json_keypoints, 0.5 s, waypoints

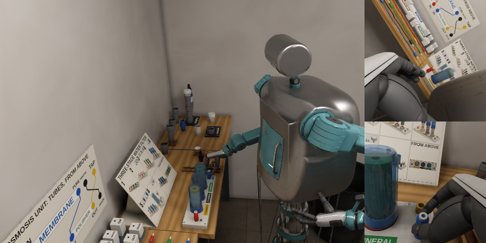R 322 -304 65, 41 36 -84, 76 -64 9, 4, tips 15 34 124, 15 61 125, 6 45 63. L 63 203 218, 24 -97 3, -91 -22 34, 96, tips 15 12 123, 21 -106 124, 4 -106 125. Base. Camera 588 1044 1017, -10 -90 -42, -98 15 -9
{"right": {"points": [272.9, -347.3, 165.9, 312.8, -296.4, 64.2, 330.9, -311.7, 66.4], "thumb": [15.1, 34.2, 123.7], "index": [15.4, 61.2, 124.8], "middle": [6.4, 44.8, 63.0]}, "left": {"points": [33.5, 318.9, 214.4, 9.8, 189.9, 237.8, 115.8, 215.3, 198.1], "thumb": [15.2, 12.0, 123.1], "index": [21.2, -105.7, 124.2], "middle": [4.1, -106.2, 125.3]}, "base": [0.0, 0.0, 0.000]}

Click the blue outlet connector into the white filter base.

{"right": {"points": [273.2, -347.1, 163.5, 314.6, -297.5, 61.9, 329.8, -310.3, 63.7], "thumb": [19.0, 64.0, 110.3], "index": [21.3, 33.1, 111.4], "middle": [6.4, 44.8, 62.9]}, "left": {"thumb": [15.1, 11.9, 123.1]}, "base": [-0.1, -0.1, 0.000]}
